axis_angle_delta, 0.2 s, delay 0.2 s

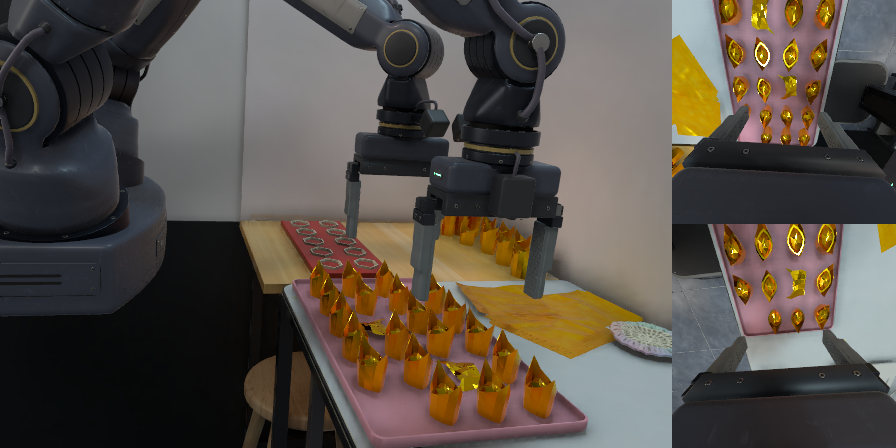R 481 -378 142, 0 0 -100, 100 -1 0, 110. L 469 -165 142, 0 0 -100, -100 5 0, 101. Base. Camera 201 -862 322, 26 94 -24, 97 -25 8

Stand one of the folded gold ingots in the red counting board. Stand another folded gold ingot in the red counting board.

right position: -1.8 -0.1 -4.5; rotation: 0.23 0.23 -0.95 0.9; gripper: 5.5
left position: -5.6 -0.9 -4.6; rotation: 0.04 0.01 -1.00 8.7; gripper: 4.2
base: 0.0 0.0 0.0
